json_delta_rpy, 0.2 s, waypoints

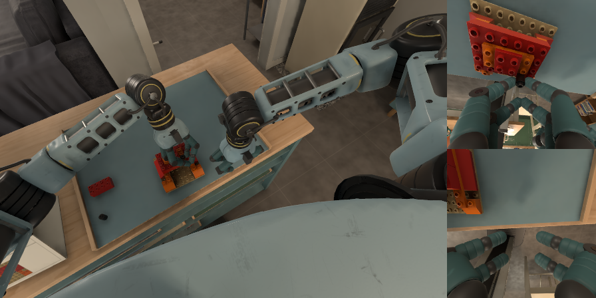R 319 -130 915, 0 0 -100, 17 -99 0, 38, tips 18 -27 112, 19 27 111, -19 27 111, -19 -27 112. L 371 3 918, -38 -16 -91, 41 -91 -1, 9, tips 18 11 131, 19 -15 130, -19 -5 128, -19 5 128. Base. Head -19 63. Camera 112 -21 1446, 43 -15 -89, -33 -95 0

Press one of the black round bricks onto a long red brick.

{"right": {"position": {"x": 1.1, "y": -0.2, "z": 0.2}, "rotation": {"roll": -0.5, "pitch": 0.4, "yaw": 0.0}, "thumb": {"thumb_x": 0.0, "thumb_y": -0.7, "thumb_z": 0.8}, "index": {"index_x": 0.0, "index_y": 0.4, "index_z": 0.5}, "middle": {"middle_x": 0.0, "middle_y": -0.4, "middle_z": 0.2}, "ring": {"ring_x": 0.0, "ring_y": 0.2, "ring_z": 0.2}}, "left": {"position": {"x": 3.0, "y": 1.3, "z": 4.0}, "rotation": {"roll": -0.3, "pitch": 1.1, "yaw": 0.0}, "grip": 0.12, "thumb": {"thumb_x": 0.0, "thumb_y": 3.4, "thumb_z": 0.3}, "index": {"index_x": 0.0, "index_y": -3.2, "index_z": 0.1}, "middle": {"middle_x": 0.0, "middle_y": -3.3, "middle_z": 0.2}, "ring": {"ring_x": 0.0, "ring_y": 3.3, "ring_z": 0.2}}, "base": {"forward": 0.0, "left": -0.1, "turn_left": 0.0}}
